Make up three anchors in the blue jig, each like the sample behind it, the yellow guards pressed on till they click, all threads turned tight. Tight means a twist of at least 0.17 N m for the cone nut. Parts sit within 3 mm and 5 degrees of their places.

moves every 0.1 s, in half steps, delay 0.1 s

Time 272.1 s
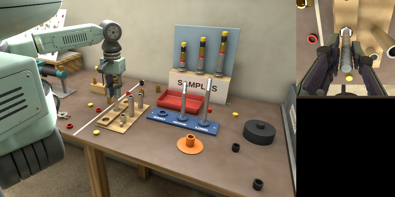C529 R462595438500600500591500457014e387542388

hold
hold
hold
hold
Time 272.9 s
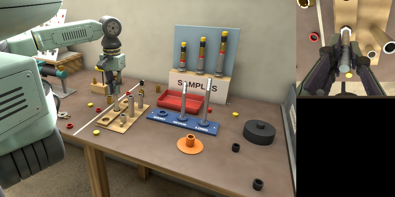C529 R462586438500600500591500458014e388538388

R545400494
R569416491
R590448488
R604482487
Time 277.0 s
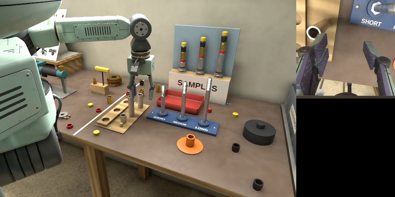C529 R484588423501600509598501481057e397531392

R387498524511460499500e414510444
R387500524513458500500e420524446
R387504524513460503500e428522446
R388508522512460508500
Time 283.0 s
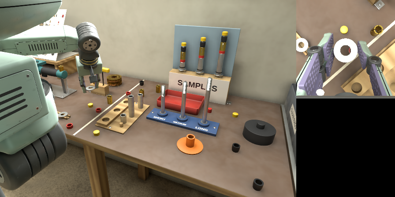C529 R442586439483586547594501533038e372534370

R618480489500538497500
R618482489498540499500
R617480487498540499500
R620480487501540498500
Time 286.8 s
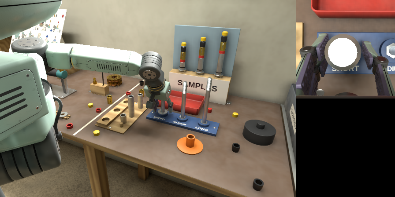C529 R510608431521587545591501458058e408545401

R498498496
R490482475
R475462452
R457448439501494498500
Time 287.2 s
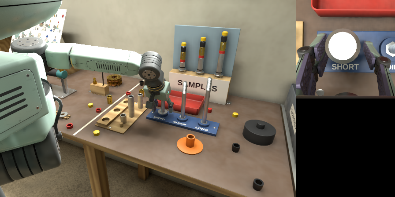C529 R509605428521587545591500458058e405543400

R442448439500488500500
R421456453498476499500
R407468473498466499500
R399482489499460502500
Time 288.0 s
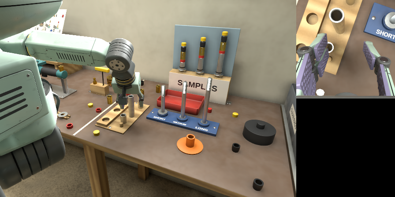C529 R475594416502587550600499497058e381535381

R397504506499458502500
R400504509499458502500
R400504511500458503500
R400506514500460500500
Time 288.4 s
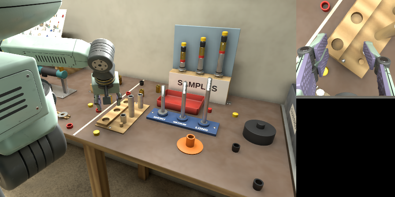C529 R454594417488587548597499525058e371535370

R399504519500458500500
R401504523500458500500
R403502527500458503500
R403504530500460503500e479506469
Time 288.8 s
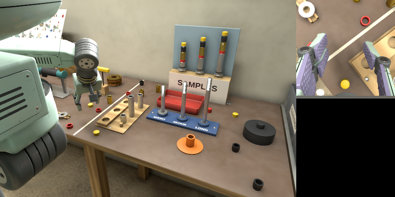C529 R433595421475587543585499552058e365535360

R403504533500460500500e484508473
R402506534500460500500e486510477
R405506537500460500500
R408516539500460503500
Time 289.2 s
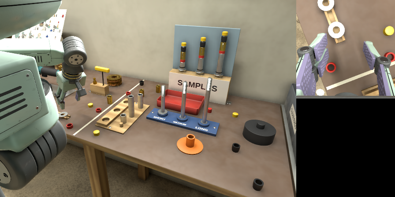C529 R414596428464587534567500574058e362537355

R413526539500460503500
R433534532502466501500
R452534525502474501500
R474522515502486501500
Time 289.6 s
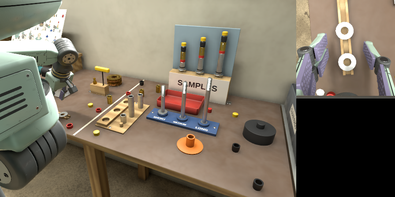C529 R397602435456587523546500589058e362540357

R492508506
R500500500
hold
hold
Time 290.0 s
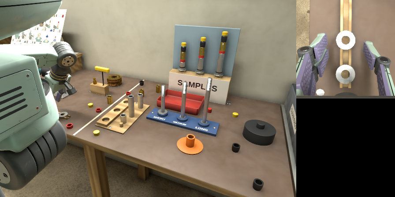C529 R395604436455586521542500591058e362540357

hold
hold
R503500500
hold
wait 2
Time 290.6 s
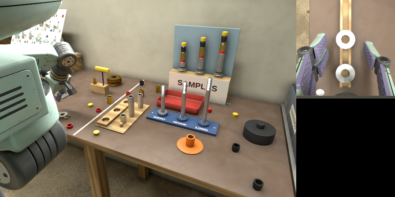C529 R395604436455586522542500591058e362540358

R488520508
R477540512498500499500
R473550513
R478540510
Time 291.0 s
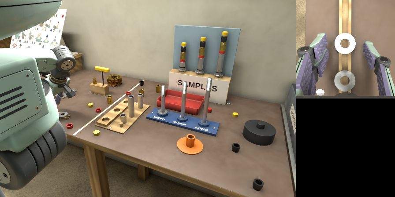C529 R392610438455587521542500591058e361543358

R489524506e494518498
Re499512502
hold
hold
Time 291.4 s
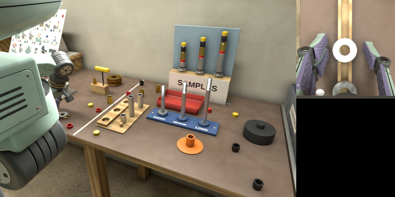C529 R390613439455587521542500591058e361546358

R500500500500500500460
R498500499500500500460
R500500500500500500460
R500500500500500500460
R500500503500500500460
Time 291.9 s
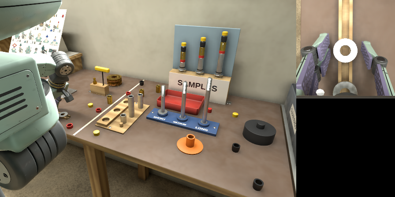C529 R390613439455587521542500591043e361546358

R499502502502500501460
hold
hold
R501486498
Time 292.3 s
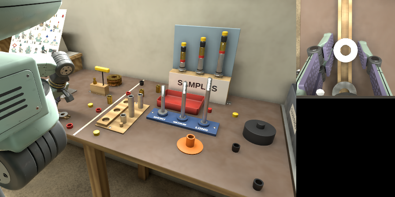C529 R390613439454586521542500591039e361546358

R504456498
R520430499501508498500
R541424496500520500500
R566434494500530500500
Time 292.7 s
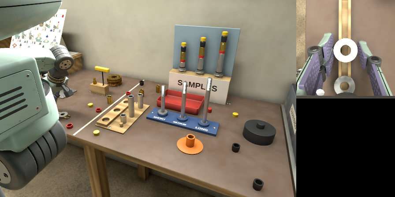C529 R393603439456587523546499589038e362539356

R590446491500534500500
R601462490500532500500e517484526
R608470488500532500500e524488537
R611474488498532499500e528488540
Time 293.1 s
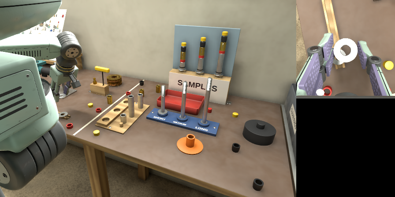C529 R411593437462586533565500576038e365535361

R611474488498534499500e533486542
R608476488500534500500e534486543
R611476488500536500500e536486544
R612476486500536500500
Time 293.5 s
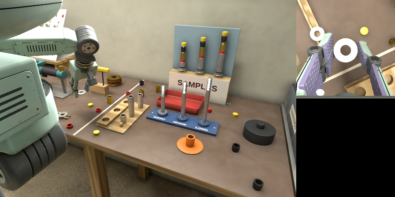C529 R434588434470586541581500559038e372532370

R612476486498536499500
R611474488498536499500
R611474488498536499500
R614474488501538498500
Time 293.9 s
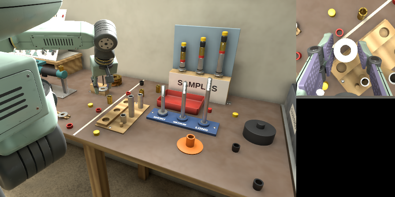C529 R457583431482587546593500536038e383528379

R610476486501536498500
R612476486500536500500e562500548
R612474486500536500500e565526559
R612474486500536500500e567530558
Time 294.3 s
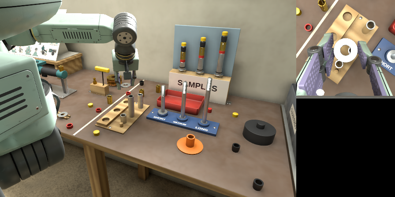C529 R480578428494587550599501511038e396529389

R612476486501536498500
R614474485501536498500
R614474485500538500500
R610474486498536499500
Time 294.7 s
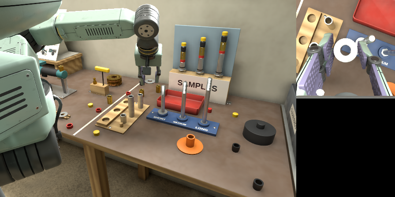C529 R503572425506586550599501486038e411529397

R612476486500536497500
R601478487501532498500
R581482488501528498500
R553486493501518498500
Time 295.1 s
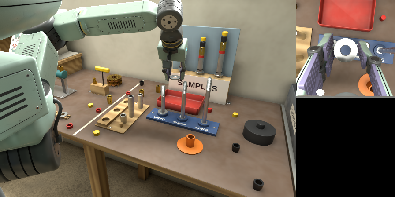C529 R525568422518587546593500463038e426528401

R523494498501508498500
hold
hold
hold
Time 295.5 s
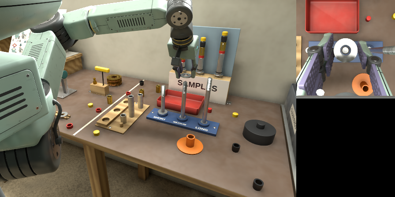C529 R529566422521586546590500457038e427528401

hold
hold
R497500500
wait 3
R503518500
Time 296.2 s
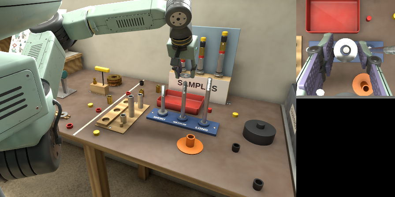C529 R529566422521586546590500457038e427528401

R503536500
R503544500
R500542500e499528510
R498558499e498534511
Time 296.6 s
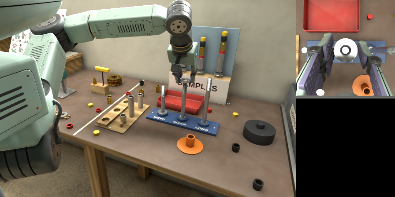C529 R529573422521586546591500457038e427532403

R500578500
R500592500
R501596498
R498596499
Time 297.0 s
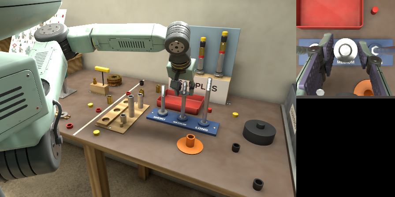C529 R529589422521586546591500457038e427540405

R500590500
R500572500
R501548498
R498524499
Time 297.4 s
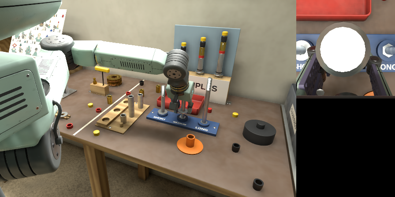C529 R529606422521586546590500457038e427546407

hold
R500502500
hold
R503500500500500500519
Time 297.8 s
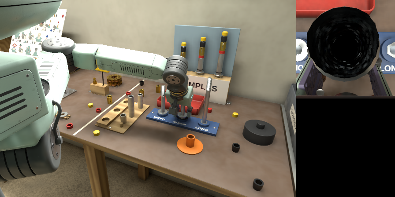C529 R529608422521586546591500458038e427547407

hold
hold
hold
hold
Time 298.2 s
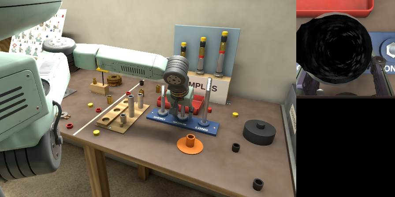C529 R530608422521586546590500457056e428547407

hold
R498496496
R488480477
R475464455e478486494
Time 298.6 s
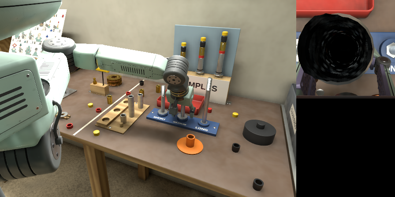C529 R529607421521586546591500458058e427546406

R458454445500494500500e472474489
R440454450500484500500e465470486
R420460476500474500500
R400470496499466502500
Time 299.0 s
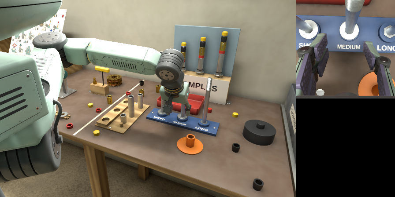C529 R520598411519586547593500464058e419540404

R395480512499460502500
R395484518499458502500
R397484522500458500500
R397486522499460502500e435494468
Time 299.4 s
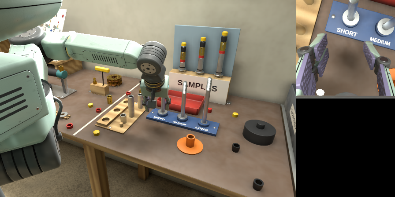C529 R499594413505586550599500490058e405536397

R398486520499460502500e437498466
R399488519499458502500
R399490519500458500500
R396494519500458500500
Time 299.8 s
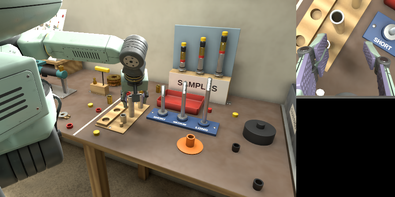C529 R478591417491587549598500519058e391536390

R398500517500460503500
R396504519500458503500
R396508519500458500500e450508457
R396510519500458500500e450512457
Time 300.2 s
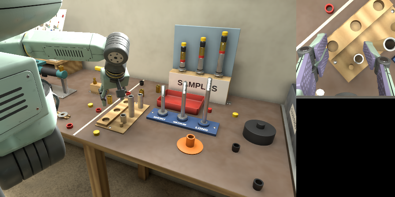C529 R460591421479587545591500542058e383535383

R398514517500460500500e456512456
R401514517500460503500e461500456
R396518519500460503500e468476448
R394520519500460500500e472472447
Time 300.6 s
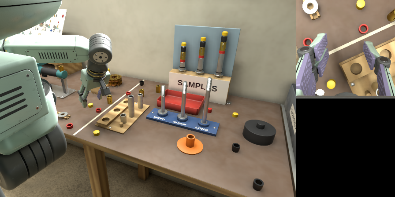C529 R438594424467587537575500567058e373537373

R398528517500460500500e471494457
R408534515500462500500e477514472
R429538512502468501500e485520487
R451530508502474501500
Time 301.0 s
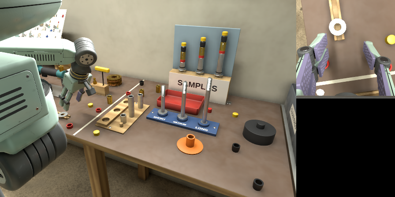C529 R416600428457587525551500586058e367537364

R473520503
hold
R500500500500500500500
hold
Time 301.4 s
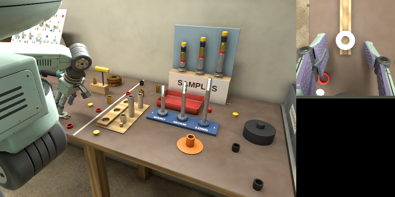C529 R411604429455587522543500590058e366538364

R499504502
R490522505
R481540510
R475546513
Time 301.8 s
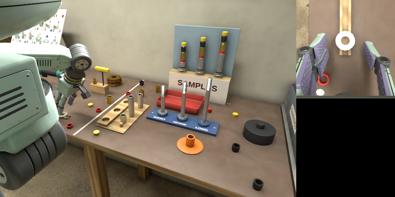C529 R410606430455587521543500590058e365540364

R478540510
R488524505500500500500
R496508502
hold
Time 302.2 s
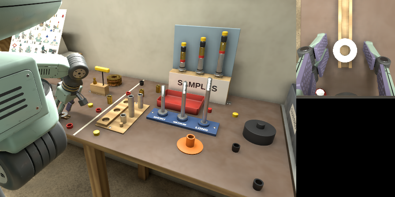C529 R406613431455587521543500590058e364542363

hold
R500500500500500500460
R500500500500500500460
R500500500500500500460
R500500500500500500460
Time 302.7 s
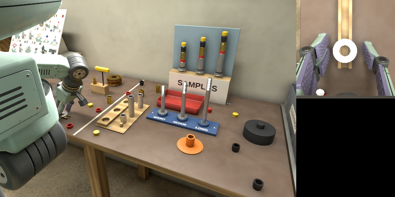C529 R406613431455587521543500590048e364542363

R500500500500500500460
R500502500500500500490
R500502500500500500490
R500502500500500500490
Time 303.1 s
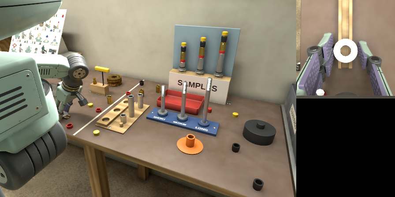C529 R406613431455587521543500590039e365542363

R503484500
R506454500
R521428497500508500500
R545422494500520500500e510468498
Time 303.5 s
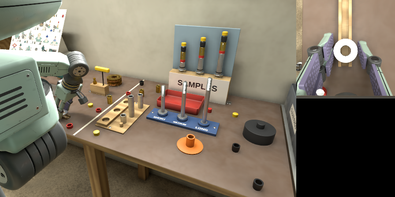C529 R407607431455587521543500590038e365538363

R572432493500530500500
R593446490500534500500
R608456488500534500500
R612464486500532500500
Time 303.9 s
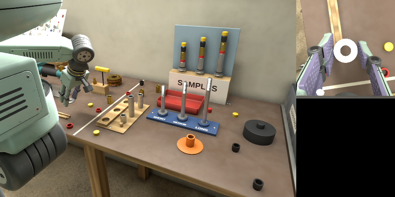C529 R422594429460586530561500580038e370532367

R615468486498532499500
R614470488498534499500
R615470486500536500500
R612468486500536500500e557486550
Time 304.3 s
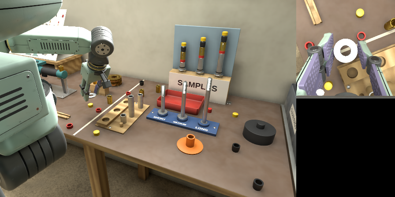C529 R446587427468587538577500563038e381528377

R615468486500536500500e559490551
R614470488498536499500
R615470486500536497500
R615468486501536498500
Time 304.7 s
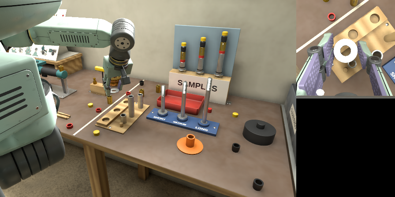C529 R466582424477587544589501545038e391526385

R614468485501536498500
R617468484500538500500
R615468486500536500500e576496534
R612468486500536500500e577524543
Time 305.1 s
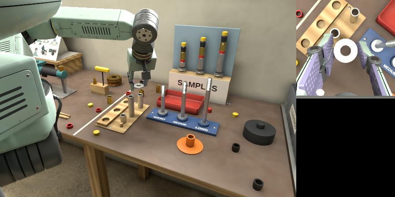C529 R493574421491587549599501517038e410522394

R614470485500536497500e581526538
R612472486500536497500e578510526
R612468486501536498500e579496516
R614468485500536500500
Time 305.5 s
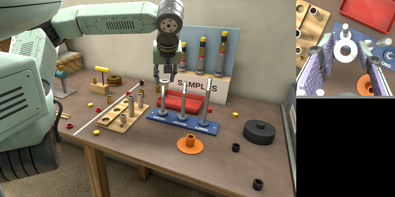C529 R516568418504587549600500492038e427525400

R614470485500536500500
R611470485501536498500
R601472487501532498500
R584476488501526498500e560508501
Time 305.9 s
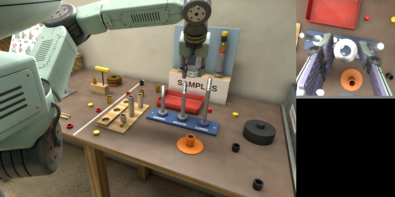C529 R539562414516587547595501467038e444524400

R558484492500518497500e543520505
hold
R504498501
hold
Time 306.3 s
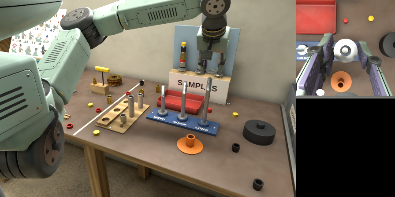C529 R549559413521587545591500458038e449526401

hold
R499518502
R497536500
R497544500
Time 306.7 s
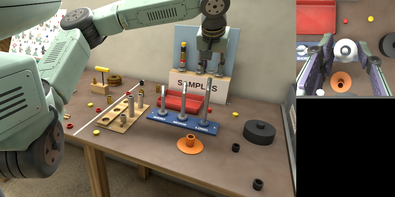C529 R549561413521587545591500458038e449527402

R500540500
R500552500
R500572500
R499586502
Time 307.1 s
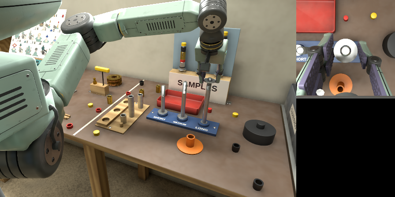C529 R549571413521587545591500458038e448532403

R497592500e498546514
R498594499
R500598500
R500590500
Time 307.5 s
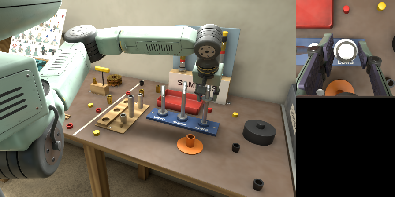C529 R549590413521587545591500458038e448541406

R498582499
R498568499
R500546500
R500524500
